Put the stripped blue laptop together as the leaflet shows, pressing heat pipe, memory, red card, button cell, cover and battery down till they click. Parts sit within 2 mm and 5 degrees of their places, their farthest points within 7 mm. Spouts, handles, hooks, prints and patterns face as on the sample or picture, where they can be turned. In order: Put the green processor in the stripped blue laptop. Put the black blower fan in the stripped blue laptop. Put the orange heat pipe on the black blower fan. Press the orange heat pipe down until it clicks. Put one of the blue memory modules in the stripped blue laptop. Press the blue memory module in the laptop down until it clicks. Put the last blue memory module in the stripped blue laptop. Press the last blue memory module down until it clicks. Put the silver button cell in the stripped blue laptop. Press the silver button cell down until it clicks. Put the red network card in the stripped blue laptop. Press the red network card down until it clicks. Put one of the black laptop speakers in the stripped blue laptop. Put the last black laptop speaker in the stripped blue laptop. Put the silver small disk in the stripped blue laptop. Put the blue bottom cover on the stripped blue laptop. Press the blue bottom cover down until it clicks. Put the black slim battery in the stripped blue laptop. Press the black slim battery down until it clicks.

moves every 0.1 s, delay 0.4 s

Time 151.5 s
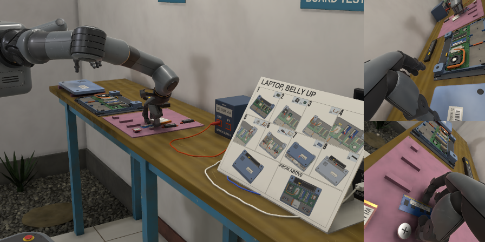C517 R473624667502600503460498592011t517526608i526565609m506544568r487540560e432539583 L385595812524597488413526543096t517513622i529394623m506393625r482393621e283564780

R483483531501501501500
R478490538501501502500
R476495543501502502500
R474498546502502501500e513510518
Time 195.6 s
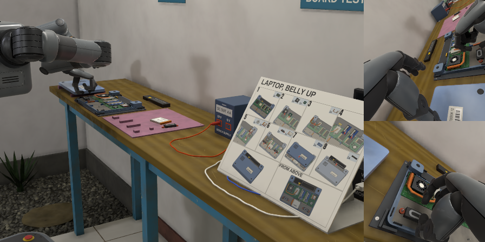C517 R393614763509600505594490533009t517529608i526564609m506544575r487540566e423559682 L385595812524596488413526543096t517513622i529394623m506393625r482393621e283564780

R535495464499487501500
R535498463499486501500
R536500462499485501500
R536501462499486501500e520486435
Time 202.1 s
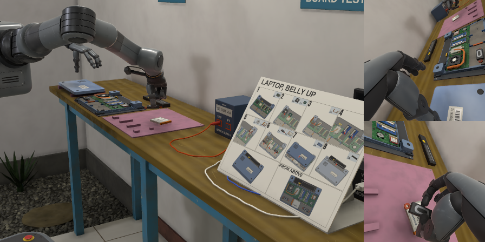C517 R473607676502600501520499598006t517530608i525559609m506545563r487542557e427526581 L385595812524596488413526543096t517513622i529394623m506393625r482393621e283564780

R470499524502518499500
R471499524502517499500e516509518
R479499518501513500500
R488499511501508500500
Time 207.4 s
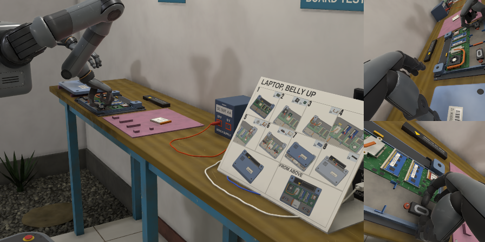C517 R417620721497600499595503531010t516527608i525563609m506545564r486542557e437514656 L385595812524596488413526543096t517513622i529394623m506393625r482393621e283565780

R500498500m500500504
Rm500500502e498497502
Rr500500501
hold
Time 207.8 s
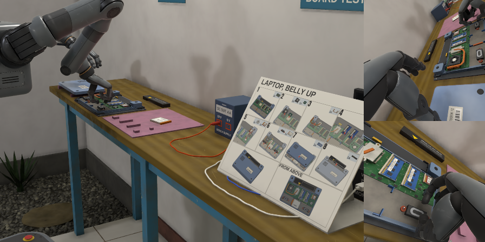C517 R417616721497600500595503531009t517529608i526564609m506544571r487540564e437512654 L385595812524596488413526543096t517513622i529394623m506393625r482393621e283565780

R500499500t500497500i500503500
R503492498t500491501i501508500
R507485495500499500500t500489500i501514500
R518483487500498500500t500488503i501514503
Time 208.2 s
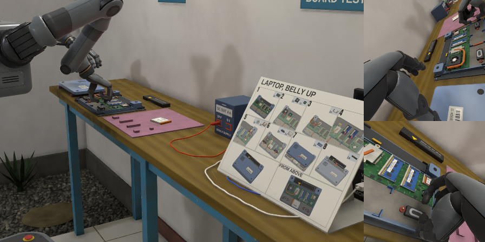C517 R417616721497600500595503531009t517529607i525564609m506544575r487540566e436511654 L385595812524596488413526543096t517513622i529394623m506393625r482393621e283564780

R530485478500497500500t500490503e506490456
R537490473500495500500e508496447
R540495470500495499500i500501501e512512439
R542499469500495499500e512527433
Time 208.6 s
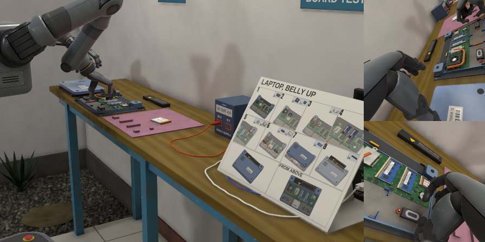C517 R418612720497600500595503532019t517522608i526571609m506544575r487540567e436509651 L385595812524596488413526543096t517513622i529394623m506393625r482393621e283564779

R544501469500495500500e504529433
R544500468500495500500e495525438
R544500468500495499500e489519446
R544500469500495499500
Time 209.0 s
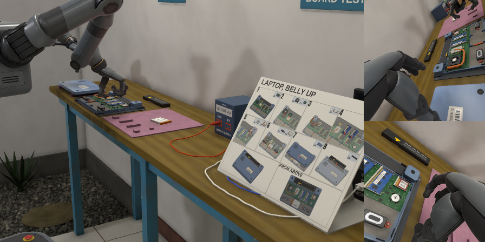C517 R436607707498600499592502539034t517512611i527581612m506544575r487540567e441513620 L385595812524596488413526543096t517513622i529394623m506393625r482393621e283564780

R543501469500495499500
R541503471500496499500
R539505472500496499500
R533512476500496500500
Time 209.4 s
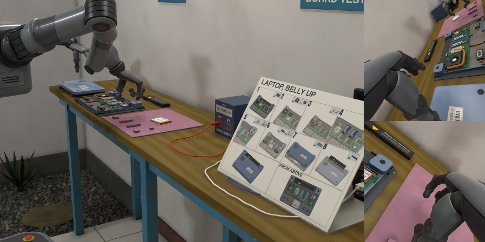C517 R455607693498600499589502546034t517512611i527581613m506544575r487540567e436521596 L385595812524596488413526543096t517513622i529394623m506393625r482393621e283564780

R526517481500497500500
R516520488e502509499
R507519495
R501511499501500499500
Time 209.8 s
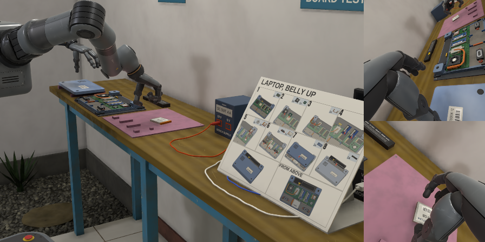C517 R471609681499600499586501551034t517512611i527581613m506544575r487540567e431523587 L385595812524596488413526543096t517513622i529394623m506393625r482393621e283564780

R500503500
R499500500500500500500
hold
hold
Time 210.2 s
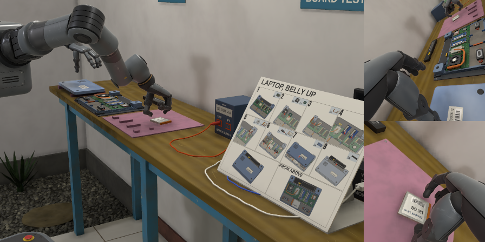C517 R479618676499600499584501554034t517512611i527581613m506544575r487540567e432526586 L385595812524597488413526543096t517513622i529394623m506393625r482393621e283564779

R503503502500499499500
R506506504
R507509504500499499500
R505511504
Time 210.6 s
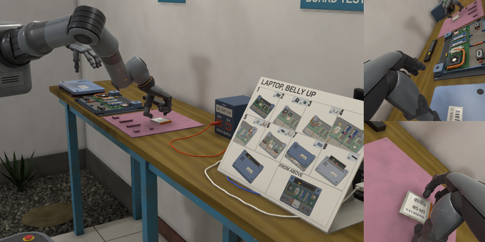C517 R478618676499600499584501554034t517512611i527581613m506544575r487540567e432526586 L385595812524596488413526543096t517513622i529394623m506393625r482393621e283564779

R503510502
R500508500
hold
hold
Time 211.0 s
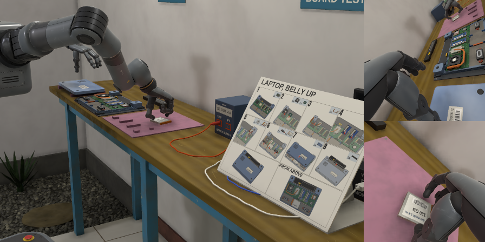C517 R480620677500600499584500555034t517512611i527581613m506544575r487540567e433527588 L385595812524596488413526543096t517513622i529394623m506393625r482393621e283564779

R500502500500500500500
hold
hold
Rt500503497i500497497
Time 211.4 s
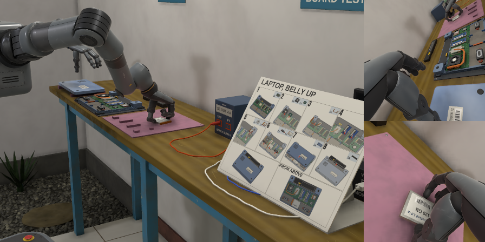C517 R481623678501600500583499555034t517512611i527581612m506544575r487540567e435528590 L385595812524596488413526543096t517513622i529394623m506393625r482393621e283564779

Rt500505497i500495497
hold
Rt500501501i500499501
Rt501504501i500495500m500500498r500500498
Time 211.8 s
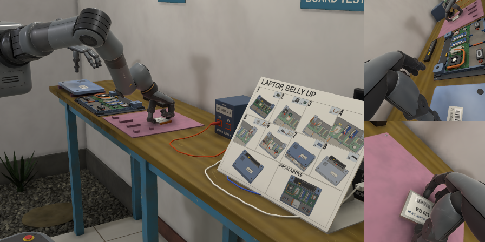C517 R481623678501600500583499555033t517512610i527580612m506544575r487540567e435528590 L385595812524596488413526543096t517513622i529394623m506393625r482393621e283564780

Rt501508500i499491499m500500497r500500497
Rt501510499i499490498
Rm500500497r500500497
Rm500500497r500500497
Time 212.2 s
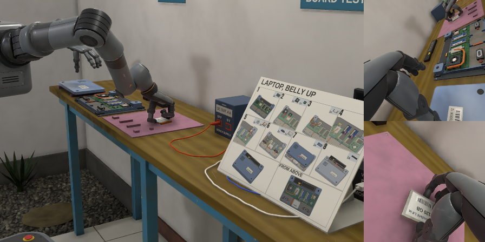C517 R481624678501600500583499555031t517514610i527579611m506544574r487540566e435528590 L385595812524596488413526543096t517513622i529394623m506393625r482393621e283564780

Rm500500497
Rm500500497r500500497
R500499500
R500493500m500500497r500500497
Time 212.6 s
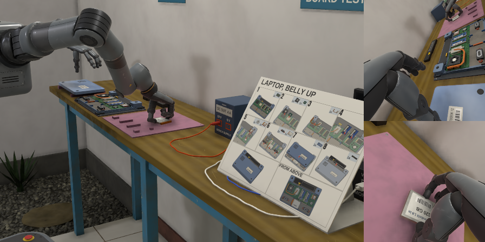C517 R481624678501600500583499555029t517515610i527577611m506544571r487540563e435528590 L385595812524596488413526543096t517513622i529394623m506393625r482393621e283564780

R500485500
R498478502500497500500
R494475505500494500500m500500497r500501499
R490476509500489500500
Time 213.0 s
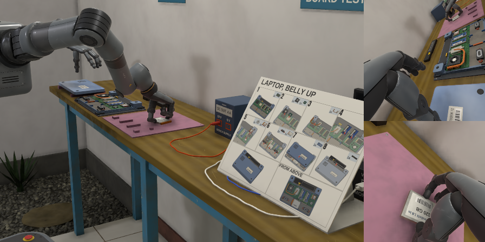C517 R481622678501600499583500555029t517515610i527577611m506544567r487540559e435528590 L385595812524597488413526543096t517513622i529394623m506393625r482393621e283564779

R485480512500485500500
R484486513500483501500t502509498m500501499r500501499
R484490514500482501500
R483494515500482500500
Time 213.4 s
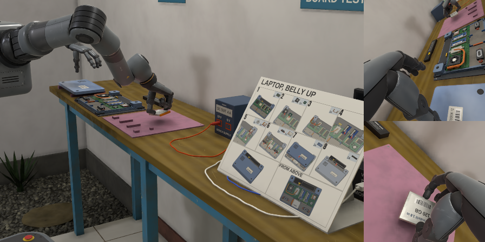C517 R479614679501600500580499560028t516515610i527576611m506544565r487541558e432526587 L385595812524596488413526543096t517513622i529394623m506393625r482393621e283564780

R483496514500483500500
R483498514500483501500e503493507
R483499514500482501500
R484499514500482500500
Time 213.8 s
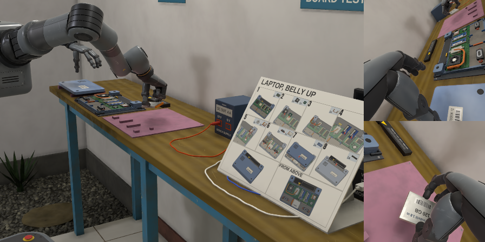C517 R473608685501600500561500579029t517515610i527576611m506545563r487542557e431524586 L385595812524596488413526543096t517513622i529394623m506393625r482393621e283564780

R483500513500482500500
R483500513500482501500
R483500514499482501500
R483499514499483500500
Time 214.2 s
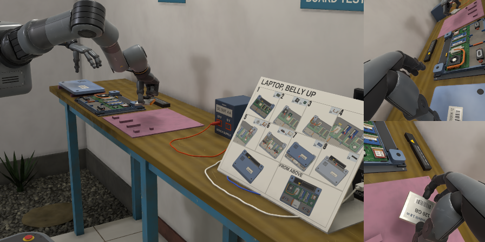C517 R465607691501600500538500592029t517515610i527576611m506545563r487542557e432522589 L385595812524596488413526543096t517513622i529394623m506393625r482393621e283564780

R483499514500482500500
R484500513500482500500
R484500513500482500500
R483500514499482501500
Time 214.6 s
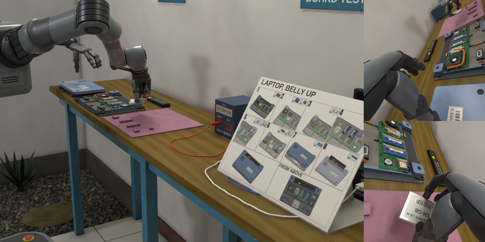C517 R457607699501600499509501600029t517515610i527576611m506545563r487542557e436520596 L385595812524597489413526543096t517513622i529394623m506393625r482393621e283564780

R483500514499482501500
R483500513500482500500
R484499513500482500500
R484499513500483500500e506502520
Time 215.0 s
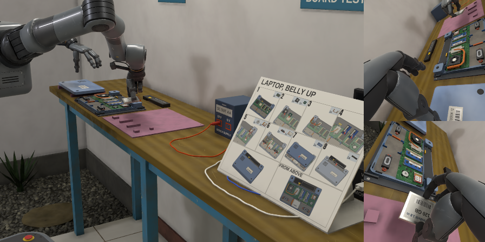C517 R450607705501600499481501598029t517515610i527576611m506545563r487542557e439519603 L385595812524597489413526543096t517513622i529394623m506393625r482393621e283564780

R483500514500483500500
R483499514500482500500
R484499514500482501500
R484499514500483501500
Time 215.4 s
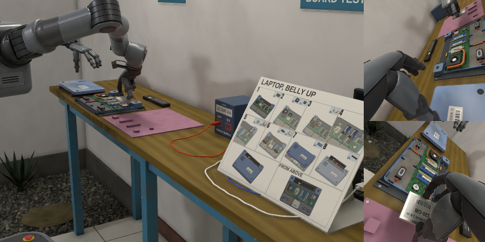C517 R443607710501600499459502591029t517515610i527576611m506545563r487542557e441521609 L385595812524597489413526543096t517513622i529394623m506393625r482393621e283564780

R484500513500483500500
R483500513500482500500
R483500514500482500500e502505525
R484500514500483500500e501504526
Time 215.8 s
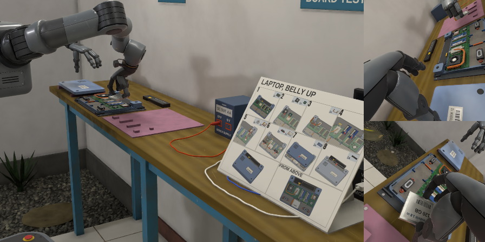C517 R435607718501600499433502575029t517515610i527576611m506545563r487542557e445524620 L385595812524597489413526543096t517513622i529394623m506393625r482393621e283564780

R484499514500483499500
R484499513500483500500
R484499513500483500500
R484500514500482500500
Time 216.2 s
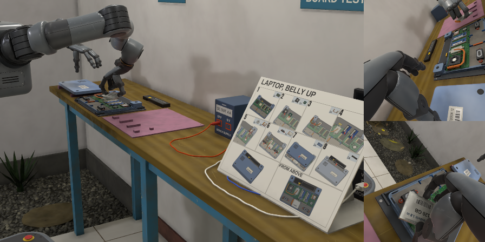C517 R429607723502600499417502556029t517515610i527576611m506545563r487542557e446526628 L385595812524597489413526543096t517513622i529394623m506393625r482393621e283564780

R484500514500482500500
R484500514500483499500e493503528
R484500514500483499500
R483500514500483500500
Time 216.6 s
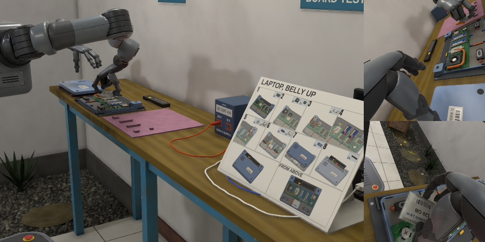C517 R421607730502600500404502529029t517515610i527576611m506545563r487542557e446531642 L385595812524597489413526543096t517513622i529394623m506393625r482393621e283564779

R483502513500483500500
R484504513500483500500
R484505514500483500500
R484509514501483499500e485509529
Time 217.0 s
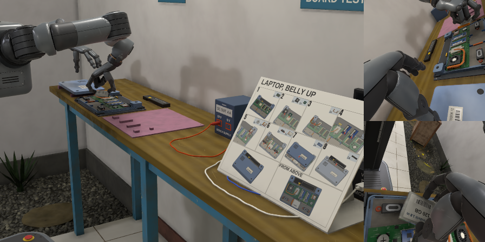C517 R414607736503600500400503506029t517515610i527576611m506545563r487542557e444532652 L385595812524597488413526543096t517513622i529394623m506393625r482393621e283565780

R484513513501483499500e483508528
R489516508500488500500
R495517504500495500500
R499511501
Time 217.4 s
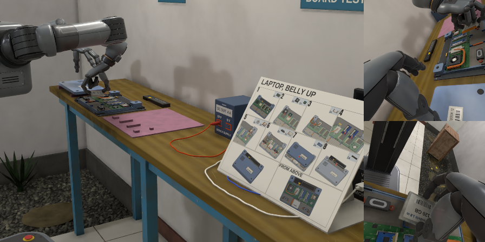C517 R406610743503600501403504476029t517515610i527576611m506545563r487542557e437538667 L385595812524597489413526543096t517513622i529394623m506393625r482393621e283564780

hold
R500500499500500500500
hold
R500500500500500499500
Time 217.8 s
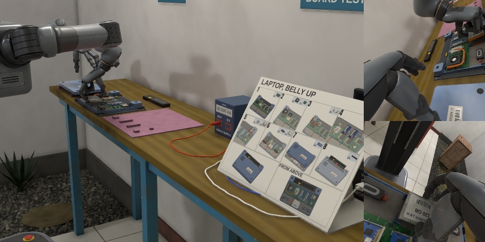C517 R403617745503600501406504466029t517515610i527576611m506545563r487542557e434541673 L385595812524596488413526543096t517513622i529394623m506393625r482393621e283565780

R498500500499500494500
R496501500498500489500
R496503500498500490500
R498506500499500494500
